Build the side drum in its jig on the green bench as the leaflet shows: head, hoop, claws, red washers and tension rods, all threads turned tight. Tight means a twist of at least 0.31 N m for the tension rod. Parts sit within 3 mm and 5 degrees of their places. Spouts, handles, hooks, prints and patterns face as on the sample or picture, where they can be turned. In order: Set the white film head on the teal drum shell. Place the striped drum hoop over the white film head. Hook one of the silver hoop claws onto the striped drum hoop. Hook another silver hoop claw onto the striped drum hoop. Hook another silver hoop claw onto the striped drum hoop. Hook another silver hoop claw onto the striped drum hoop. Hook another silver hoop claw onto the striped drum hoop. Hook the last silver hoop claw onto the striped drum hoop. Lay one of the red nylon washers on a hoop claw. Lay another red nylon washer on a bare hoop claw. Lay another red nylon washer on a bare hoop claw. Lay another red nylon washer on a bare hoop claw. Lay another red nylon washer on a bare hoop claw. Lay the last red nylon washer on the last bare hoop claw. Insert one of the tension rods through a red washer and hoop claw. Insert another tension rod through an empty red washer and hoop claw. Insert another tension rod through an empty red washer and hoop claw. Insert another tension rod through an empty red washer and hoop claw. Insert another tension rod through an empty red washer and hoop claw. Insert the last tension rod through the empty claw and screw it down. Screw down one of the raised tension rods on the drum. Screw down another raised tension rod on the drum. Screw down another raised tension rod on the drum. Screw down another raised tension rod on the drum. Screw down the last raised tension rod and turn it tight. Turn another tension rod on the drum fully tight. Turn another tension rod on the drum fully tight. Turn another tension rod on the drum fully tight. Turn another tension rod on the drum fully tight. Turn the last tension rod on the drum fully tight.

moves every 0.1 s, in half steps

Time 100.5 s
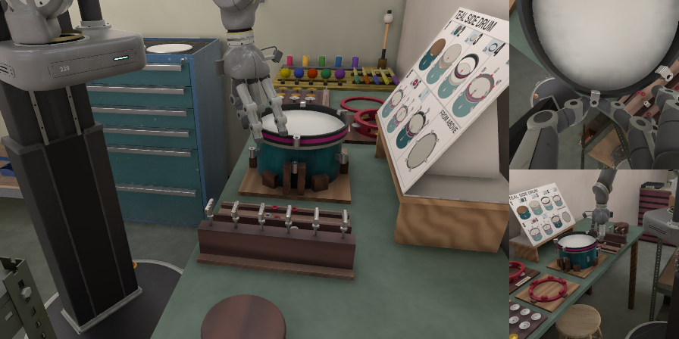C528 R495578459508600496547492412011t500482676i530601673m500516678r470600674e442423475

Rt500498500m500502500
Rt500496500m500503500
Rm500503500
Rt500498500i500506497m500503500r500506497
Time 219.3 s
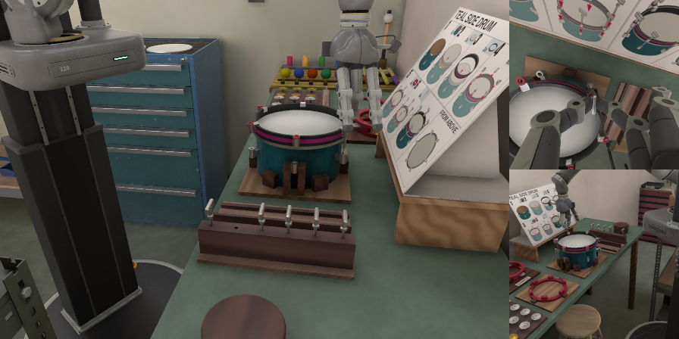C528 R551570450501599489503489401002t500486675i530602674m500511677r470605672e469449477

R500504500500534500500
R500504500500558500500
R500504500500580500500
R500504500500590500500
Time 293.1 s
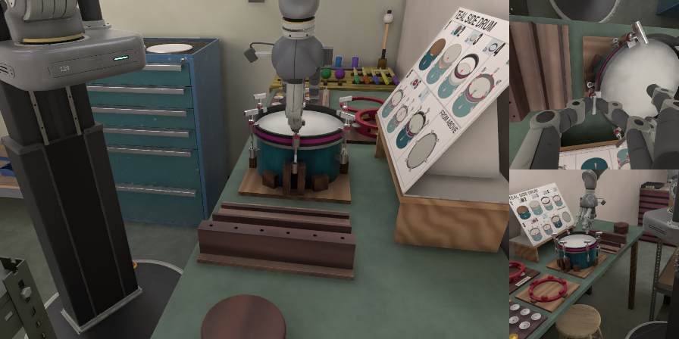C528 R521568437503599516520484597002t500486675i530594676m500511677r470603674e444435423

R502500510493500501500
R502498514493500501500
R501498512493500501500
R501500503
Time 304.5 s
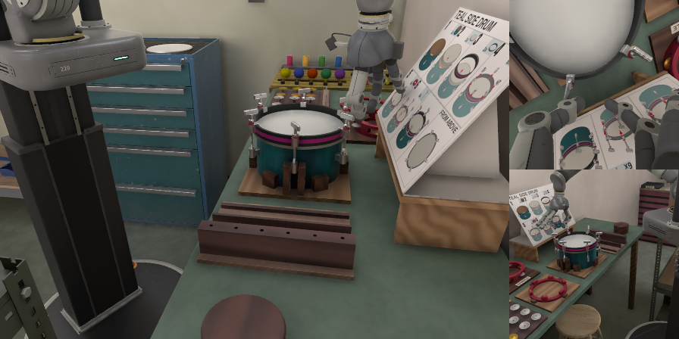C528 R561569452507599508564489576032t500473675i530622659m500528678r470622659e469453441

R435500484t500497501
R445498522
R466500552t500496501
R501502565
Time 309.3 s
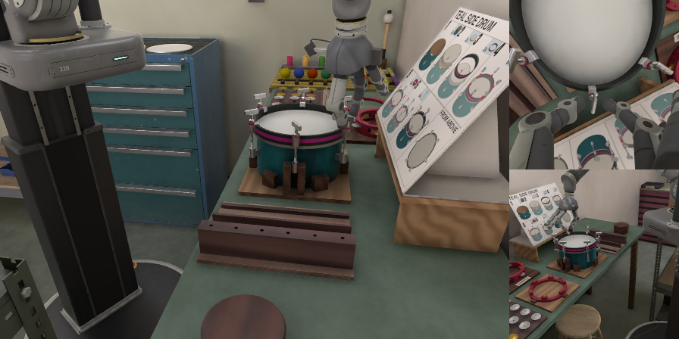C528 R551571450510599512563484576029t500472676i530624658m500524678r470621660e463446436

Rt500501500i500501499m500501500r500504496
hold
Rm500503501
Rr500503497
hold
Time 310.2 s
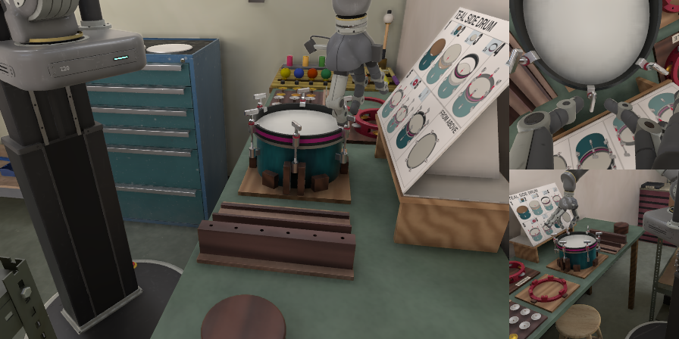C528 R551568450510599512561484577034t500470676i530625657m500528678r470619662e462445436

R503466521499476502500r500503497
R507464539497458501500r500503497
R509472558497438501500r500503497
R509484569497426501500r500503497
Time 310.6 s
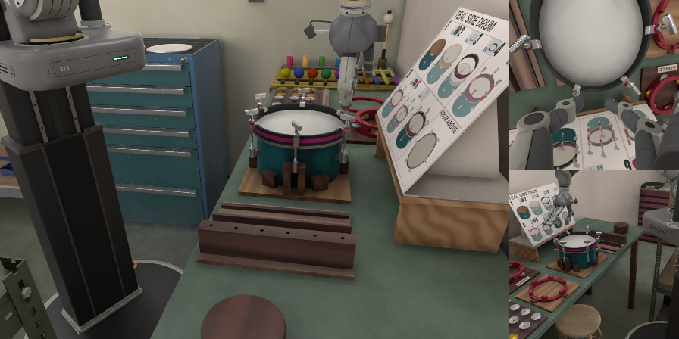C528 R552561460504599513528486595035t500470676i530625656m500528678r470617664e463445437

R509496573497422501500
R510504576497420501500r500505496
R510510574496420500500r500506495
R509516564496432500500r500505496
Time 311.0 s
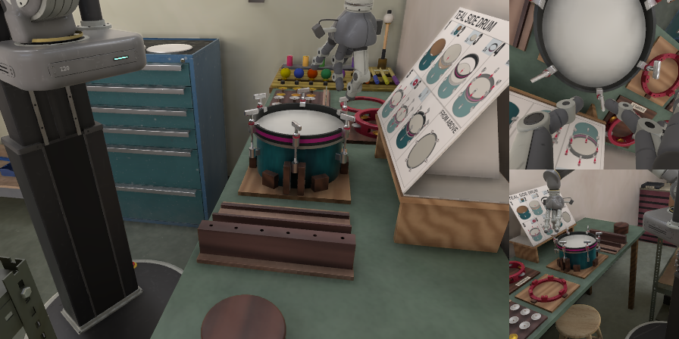C528 R554563477496599511468489594035t500470676i530625656m500528678r470619662e470452443

R506520547498448499500r500505496
R504524529500470500500r500505496
R501524512500486500500r500505496
R500518504
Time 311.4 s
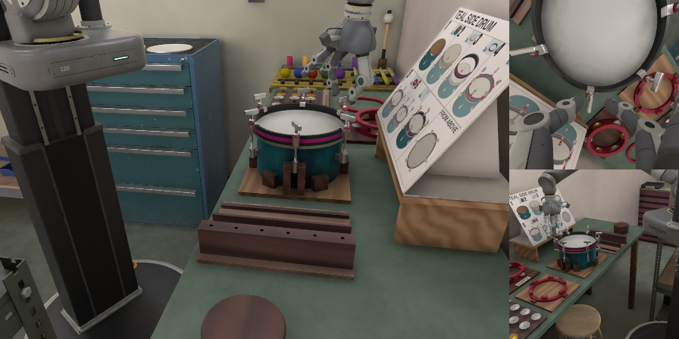C528 R555568482494599509449489585035t500470676i530625656m500528678r470624658e474458447

R500512500
hold
Rr500502498
hold
hold
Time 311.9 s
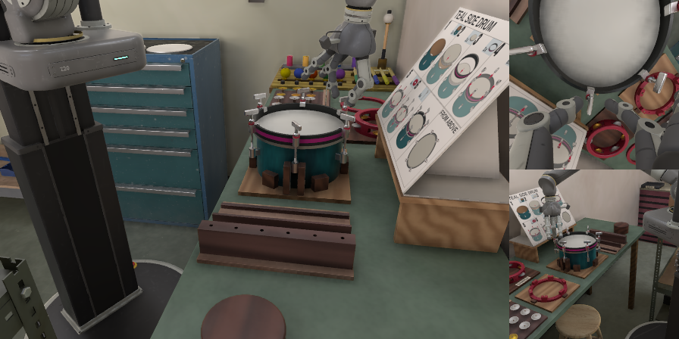C528 R555569482494599509449489585035t500470676i530625656m500528678r470623659e474459447

R488500497r500503497
R475500497
R460500509
R455500527
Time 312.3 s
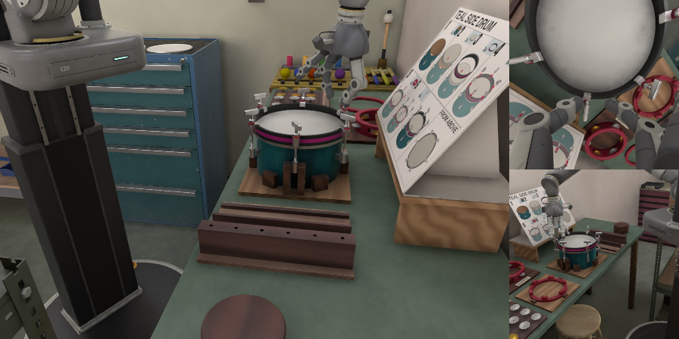C528 R551569482495599509449490586035t500470676i530625657m500528678r470623659e472455445

R470500548
R492500563t500502500
R522500555
R548500535
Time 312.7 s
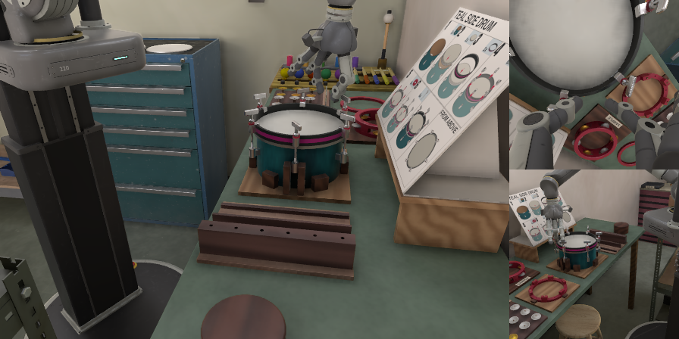C528 R548569494495599509449490586036t500469676i530625657m500528678r470623659e472455451

R557500497
R553502466
R533502443
R507502432
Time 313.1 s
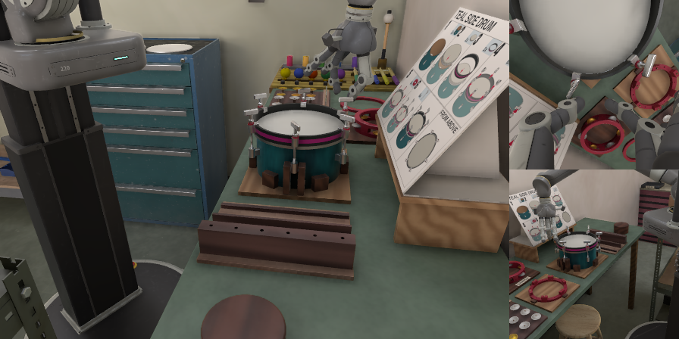C528 R558569489494599509449489585032t500472675i530625656m500528678r470623659e477462452

R475500443t500497501
R450500466
R438500503t500497501
R445500535
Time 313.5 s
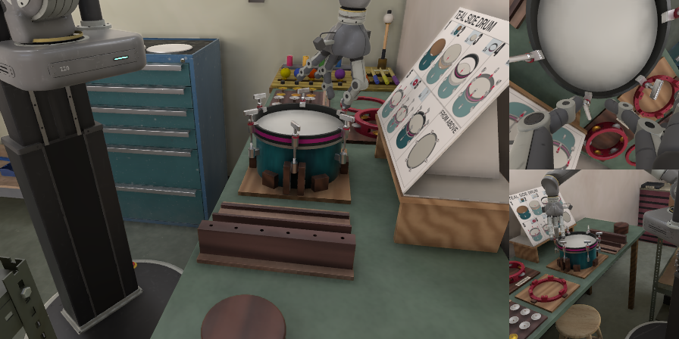C528 R550569482495599509449490585037t500468677i530625657m500528678r470622659e472455445

R470500557
R498500564
R528500552t500503499
R551500527
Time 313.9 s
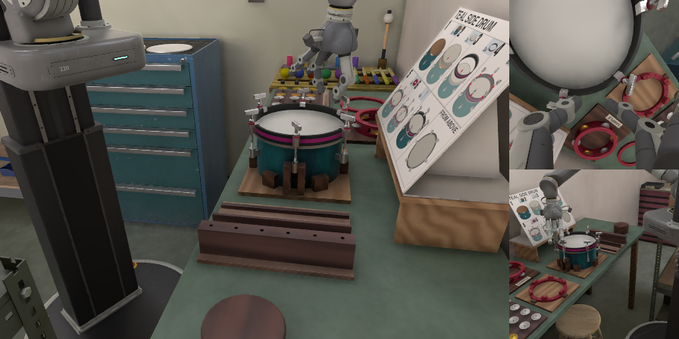C528 R549569494494599509449490586037t500468677i530625657m500528678r470622659e473455451

R558500491t500503499
R551502460
R525502439t500499500
R497502434
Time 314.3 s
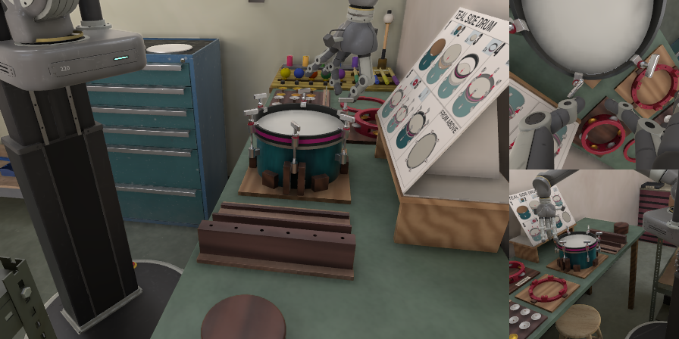C528 R559569489494599509449489585032t500473675i530625657m500528678r470622659e477462452

R467500448t500497501
R446498474t500497501
R439500510t500497501
R448500542
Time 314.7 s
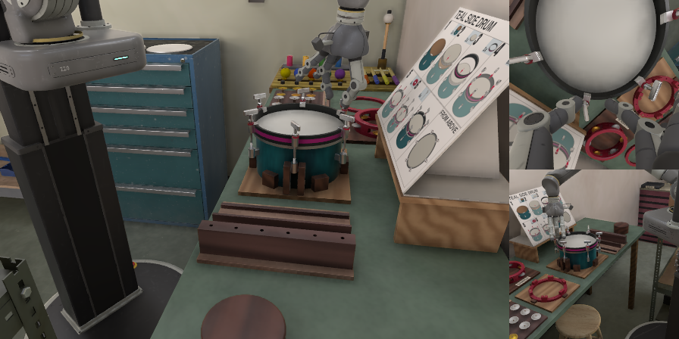C528 R550569483495599509449490585037t500468676i530625657m500528678r470622659e471454445

R475500559
R504500564t500502499
R533500545t500503499
R554500517t500503499
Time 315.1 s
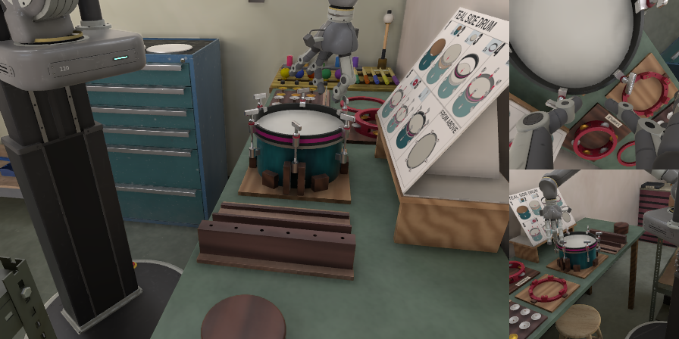C528 R549569494494599509449490586036t500468676i530625657m500528678r470622659e473456452

R557502483t500502499
R548502457t500501500
R521500439
R491500436t500498501
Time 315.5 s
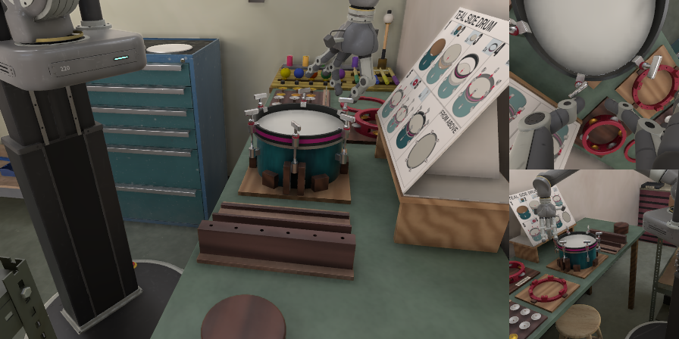C528 R559570488494599509449489585032t500473675i530625657m500528678r470622659e477462451

R462500455t500497501
R444500483t500497501
R439500519t500498501
R452500548
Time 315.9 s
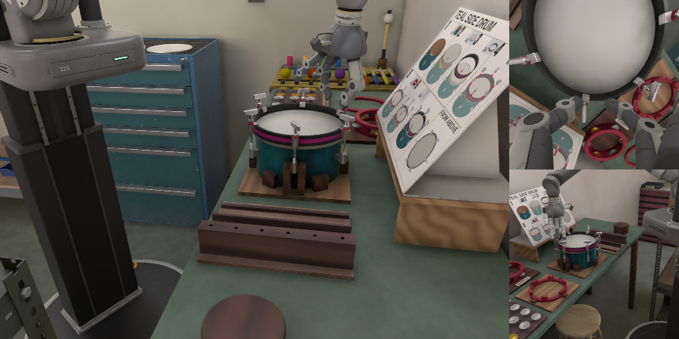C528 R549570483495599509449490585037t500468676i530625657m500528678r470622659e471454446

R481500562
R512500562t500502499
R541500540t500503499
R556500512t500503499
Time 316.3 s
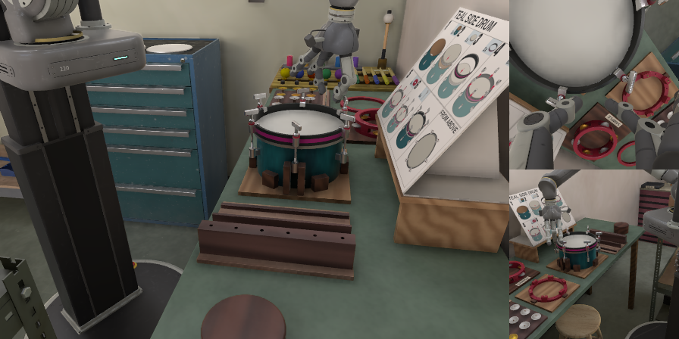C528 R550570495494599509449490586036t500469676i530625657m500528678r470622659e474456452

R556502476
R543502450
R513500437
R483500438
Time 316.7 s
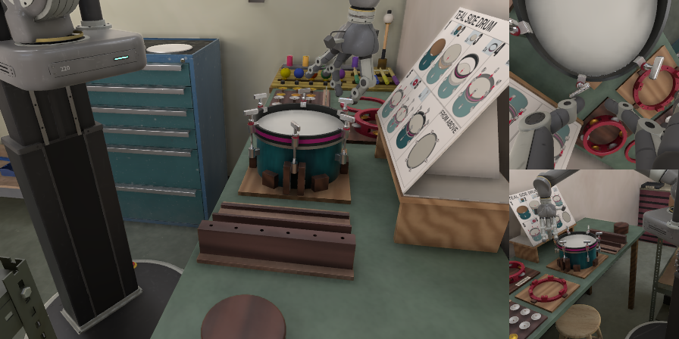C528 R559570489494599509449489585033t500472675i530625657m500528678r470622659e476462451

R463500462t500497501
R452500488
R459500507
R476500513
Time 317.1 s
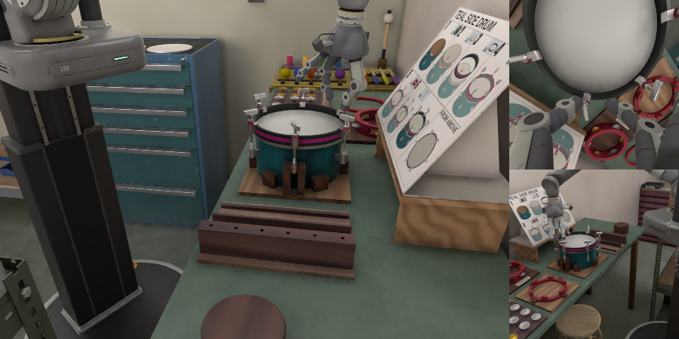C528 R551570482495599509449490585037t500468676i530625657m500528678r470622659e472455446

R515502501505500503500
R546504489510500507500
R539506488t500502499
R513504495
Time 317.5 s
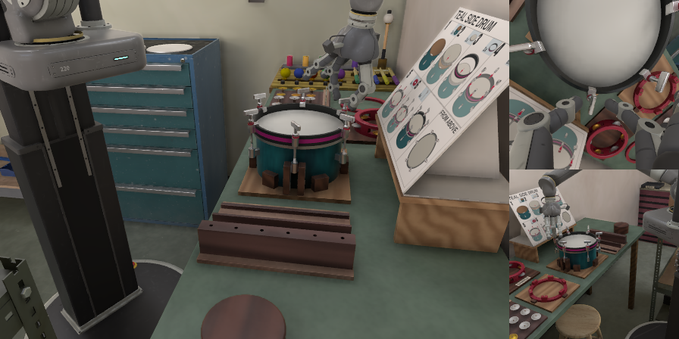C528 R557571481491599513450484585036t500469676i530625657m500528678r470622659e476462446

hold
Rt500503500m500497500r500502498
Rt500504499i500498502m500495499r500501499
R503500499t500503500i500500501m500497500r500502498
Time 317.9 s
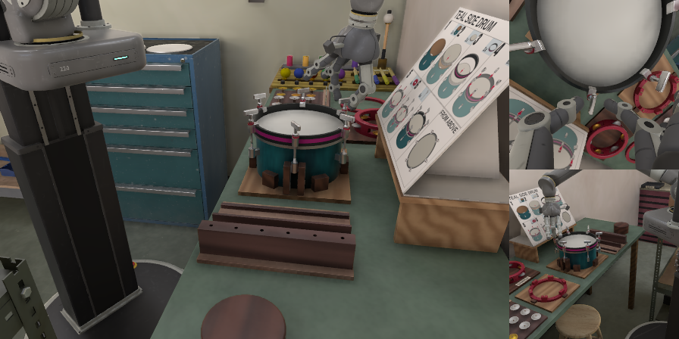C528 R556571481492599513450484585031t500471676i530625657m500526678r470622660e476462446

Rt500504499i500498502m500493498r500502498
Rt500501501i500500499m500500501r500503497
Rr500505496
Ri500503497m500503501
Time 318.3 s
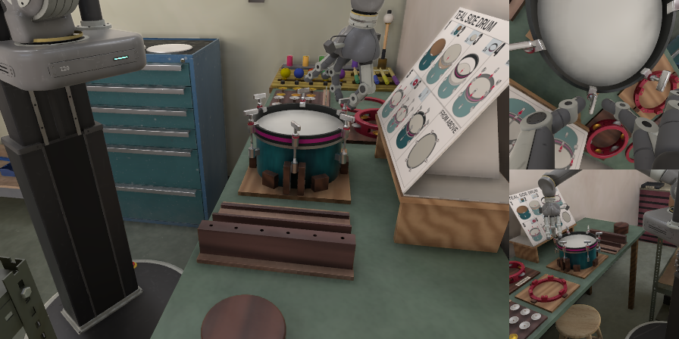C528 R557571481492599513449485585027t500473676i530621660m500523678r470622660e476462446

Ri500503497r500503497
Ri500503497
R500498500t500497500i500503497m500503500
R500492500i500503497m500503500
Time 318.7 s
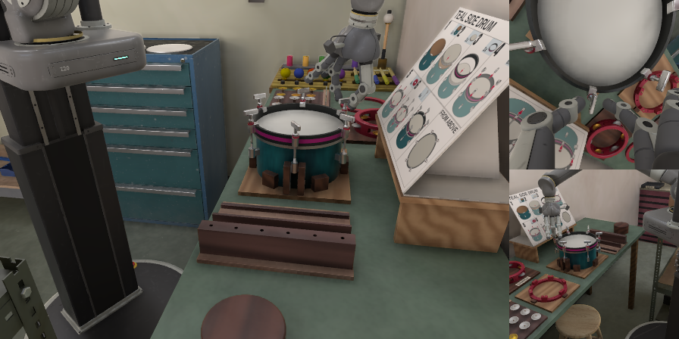C528 R557571481492599513449485585029t500473676i530619662m500525678r470624657e476462446

R496482503i500503497
R488468510i500503497
R478460518i500507494
R459464533498502499500
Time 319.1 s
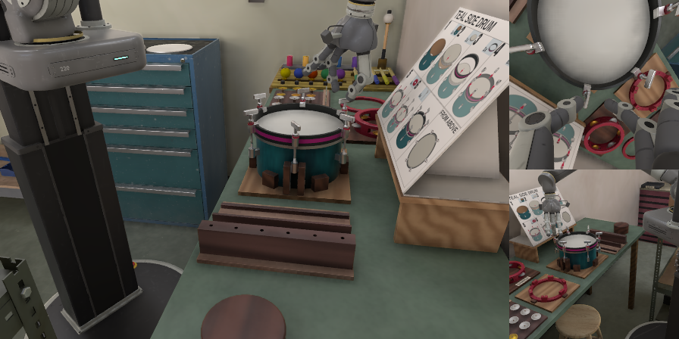C528 R555565483492599513449485585034t500470676i530617663m500528678r470624657e473457446

R440474549496504498500i500508493
R429488559496504498500i500503497
R428502560496502498500
R435514555496502498500
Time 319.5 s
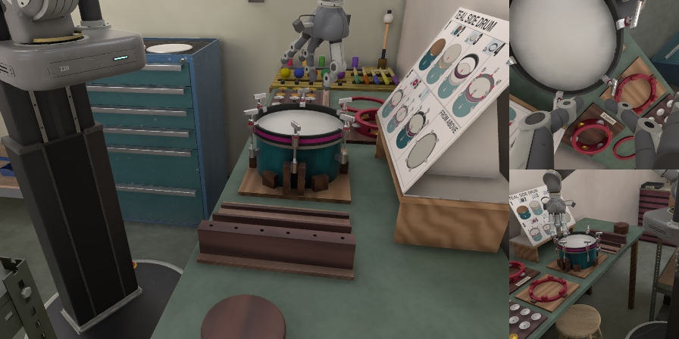C528 R542561494494599511451488587034t500470676i530625657m500528678r470624657e466445450

R447520545
R464526529
R481528515500500500500
R494522504
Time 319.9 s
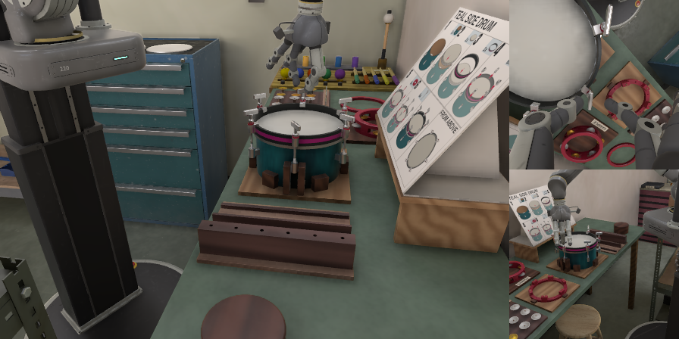C528 R531567503495599509452490587034t500470676i530625657m500528678r470624657e465443453

R499514502
R500506500
hold
hold
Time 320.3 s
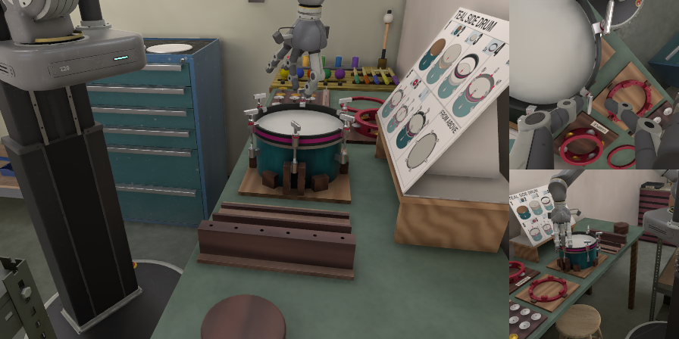C528 R531569503495599509452489587034t500470676i530625657m500528678r470624657e465444453

hold
R488500497
R475500497
R461498507
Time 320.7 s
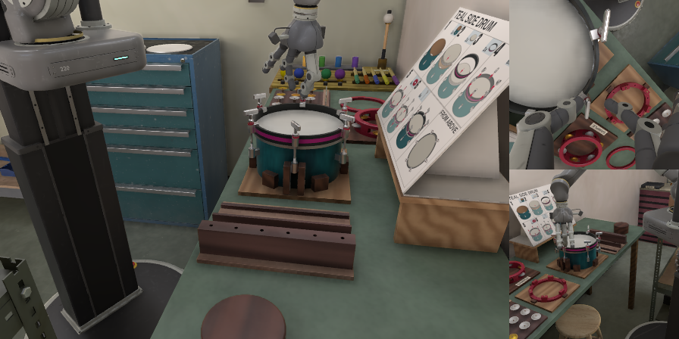C528 R527569503495599509452490587034t500470676i530625657m500528678r470624657e464442453

R455498523
R468500547
R490502562t500501499
R520502554499500502500t500502499
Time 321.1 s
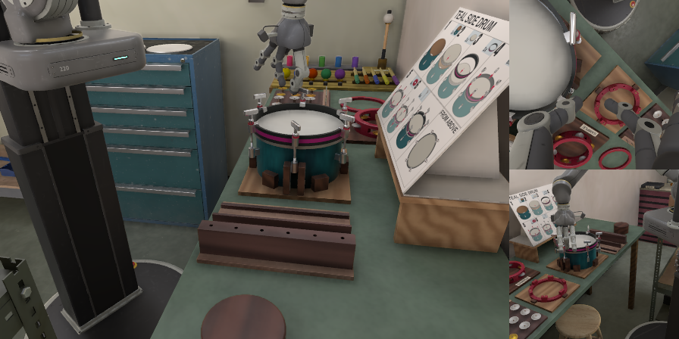C528 R522569513495599509452490587036t500469676i530625657m500528678r470624657e463440457

R548500535
R558500500
R554502466
R533502443
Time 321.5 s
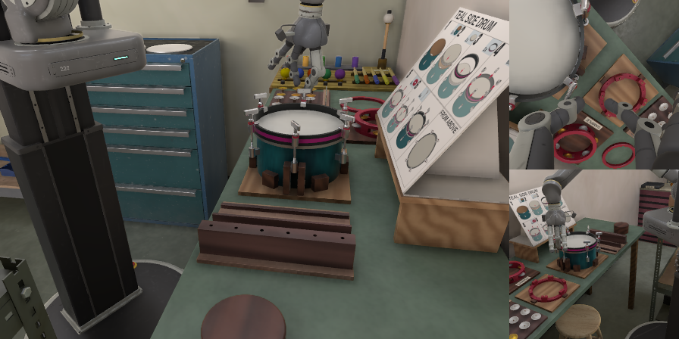C528 R534569511495599509452490587032t500472675i530625657m500528678r470625657e468447459

R506500434
R473500447t500497501
R449500468
R441500502t500497501
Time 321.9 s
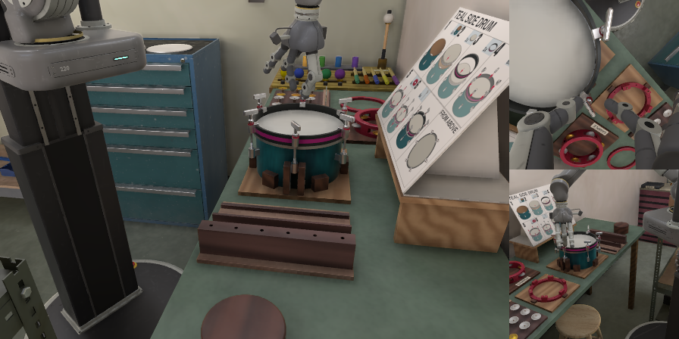C528 R527569502495599509452490587036t500469676i530625657m500528678r470624657e465443452

R446500534
R470500557
R497500565t500502499
R528500552
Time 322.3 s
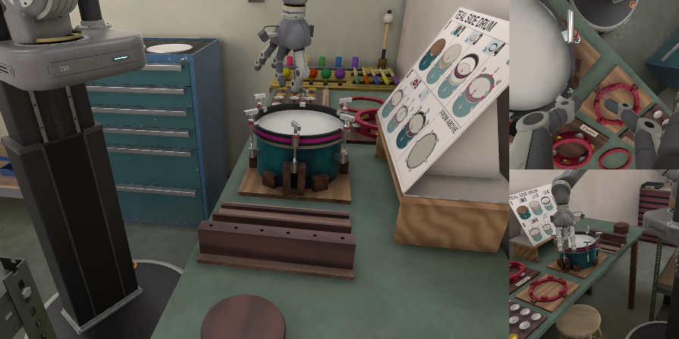C528 R523569514495599509452490587037t500467676i530625657m500528678r470625657e463441457

R551500527t500503499
R558500491
R552502461t500501500
R527502440
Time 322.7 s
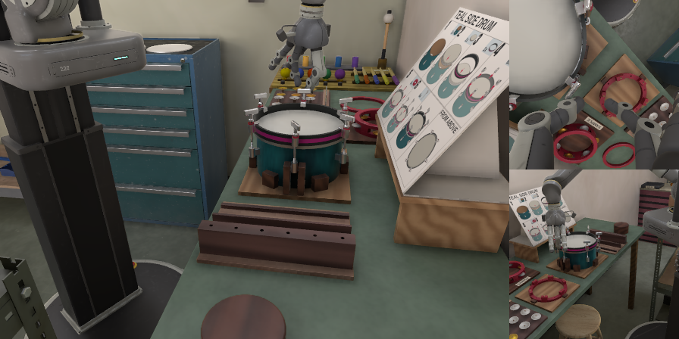C528 R534569511495599509452490587032t500472675i530625657m500528678r470625657e468447459

R497502434
R467500450t500497501
R445498475
R441500511
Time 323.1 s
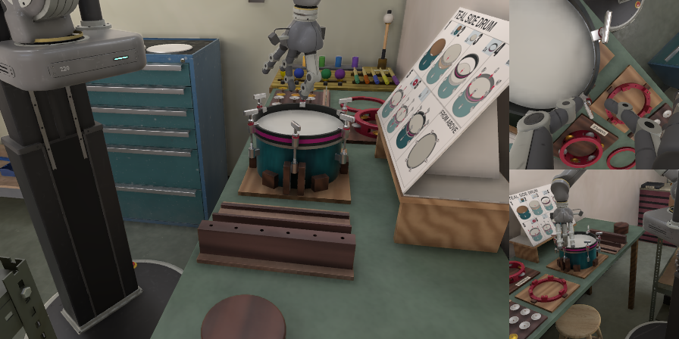C528 R527569502495599509452490587036t500469676i530625657m500528678r470625657e464443452

R450500542
R477500560
R505500563
R534500544t500502499
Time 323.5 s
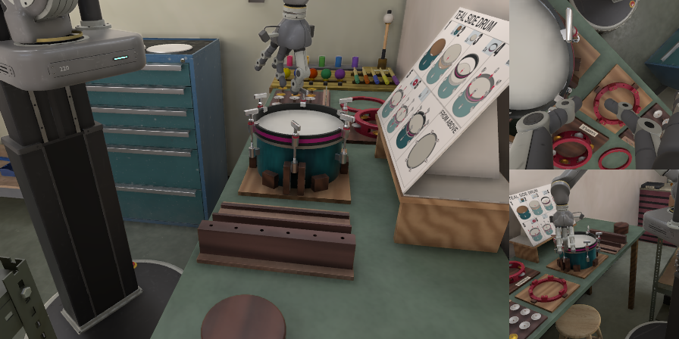C528 R524569514495599509452490587036t500468676i530625657m500528678r470625657e464442458

R556500518t500503499
R557502483
R547502454
R519500438
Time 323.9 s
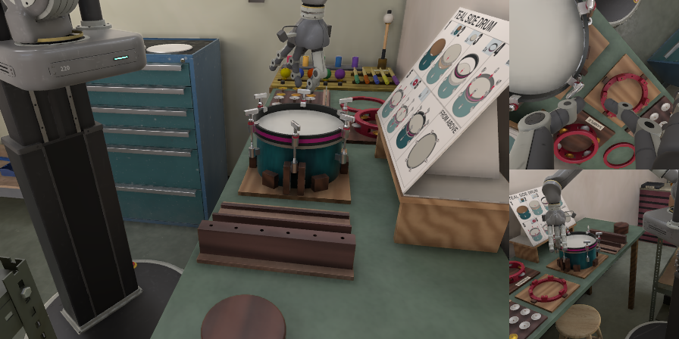C528 R534569511495599509452490587032t500472675i530625657m500528678r470625657e468447458

R490500435
R461500456t500497501
R443500485t500497501
R441500520t500498501
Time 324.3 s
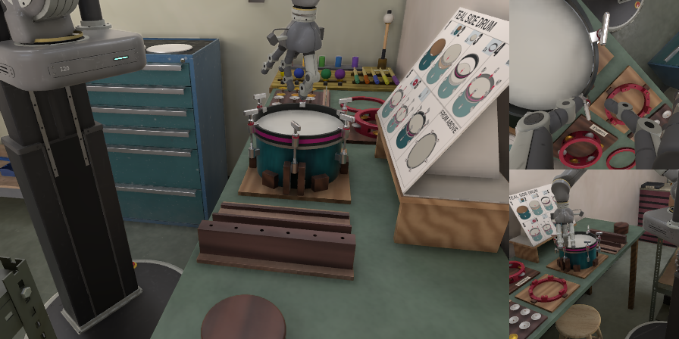C528 R527570502495599509452489587035t500469676i530625657m500528678r470625657e464442452

R455500547
R483500561
R513500560
R541500538t500502499
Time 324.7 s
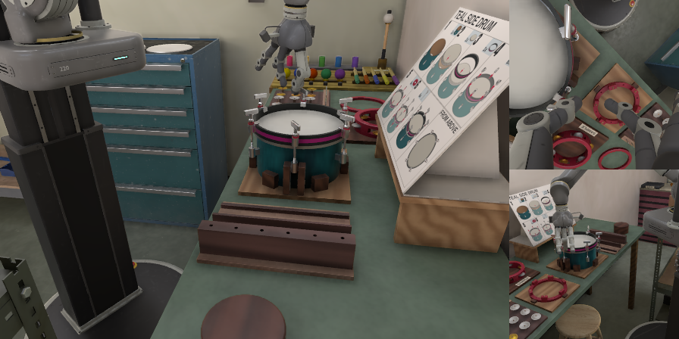C528 R524570515495599509452490587036t500468676i530625657m500528678r470625657e464442458

R557500510t500503499
R555502474
R541502449
R513500437
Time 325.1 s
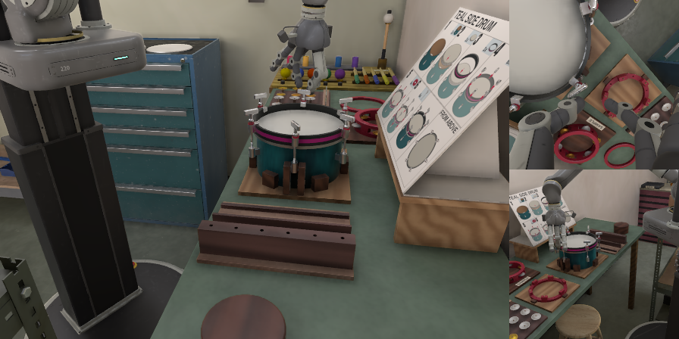C528 R534570510495599509452490587032t500472675i530625657m500528678r470625657e469448458

R481502439t500497501
R460500463
R452500490t500497501
R460500509t500498500
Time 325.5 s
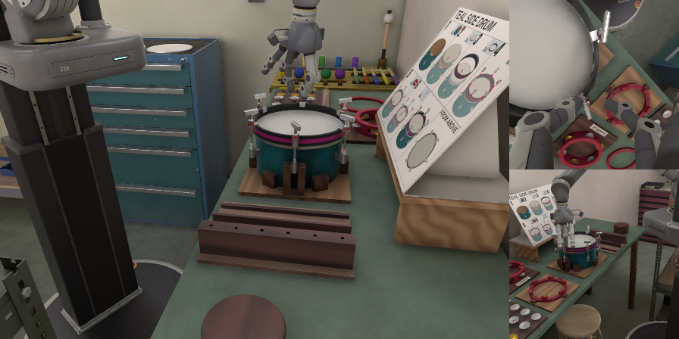C528 R527570502495599509452490587036t500468676i530625657m500528678r470625657e464443452

R479500512
R516502499505500503500
R545504484511500505500t500503500
R539504484t500503500
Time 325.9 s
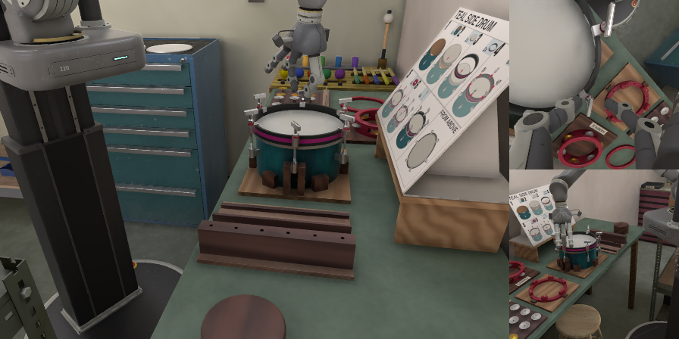C528 R530570502493599513452486587037t500468676i530625657m500528678r470625657e466445450

R513502495
R498498504500500500500
Rt500504500m500497500
Rt500504499i500499501m500494499r500499501
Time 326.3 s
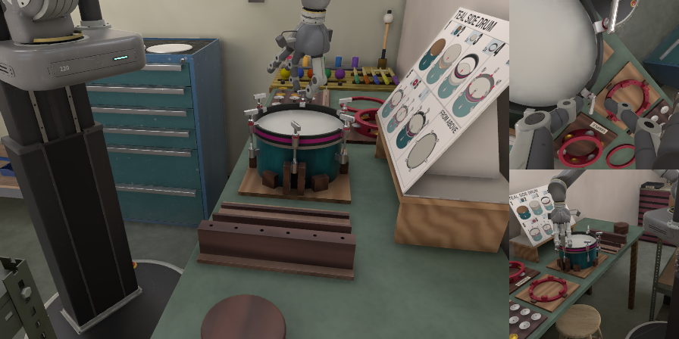C528 R532570502493599514452484587032t500471676i530625657m500526678r470624657e467447450

Rt500503500i500500501m500498500r500501500
Rt500501500
hold
hold
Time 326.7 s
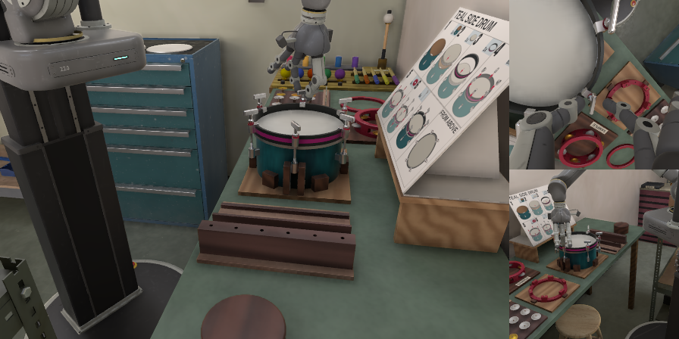C528 R532570502493599514452484587029t500473676i530624658m500525678r470624657e467447449

R501494498t500497500m500503500
R496484498i500501499
R484476497
R469474491498498499500
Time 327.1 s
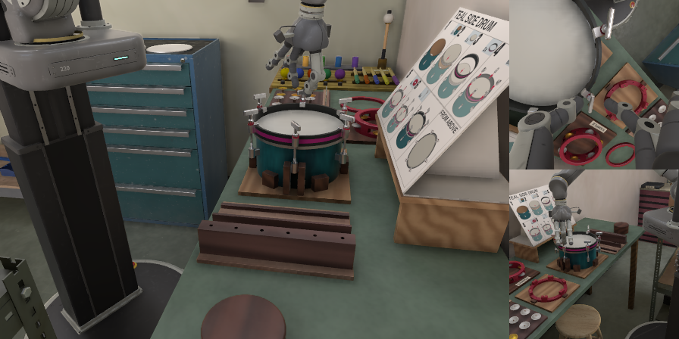C528 R530567501493599514452485587034t500470676i530623658m500527678r470624658e465444449

R446480483i500502498
R426486477496498498500
R413490473496496498500
R410494474496496498500
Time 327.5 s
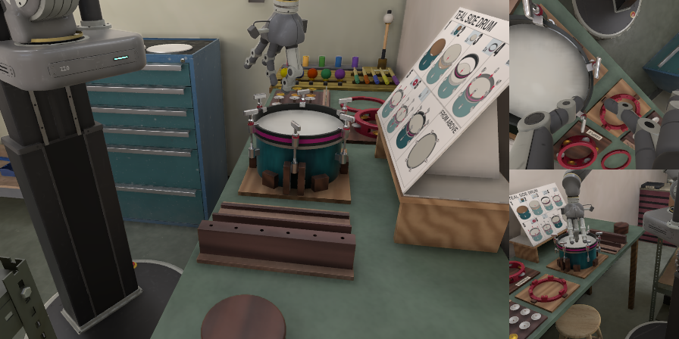C528 R515564496494599511450487586035t500470676i530623659m500528678r470624658e455434447

R421502475496496500500
R438508481
R461516488499498502500
R480522495
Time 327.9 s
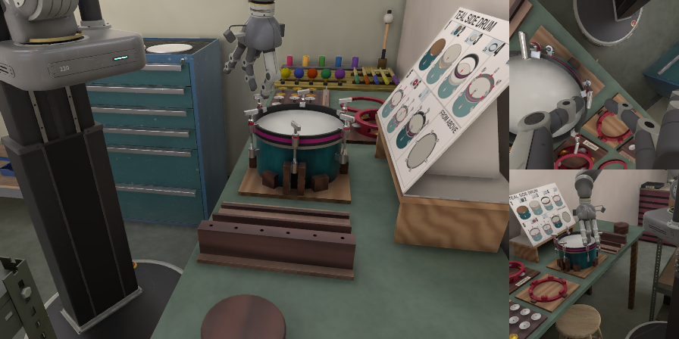C528 R502566492495599509448489585035t500470676i530623659m500528678r470624658e447428446

R492520498
R498512499500500500500
hold
hold
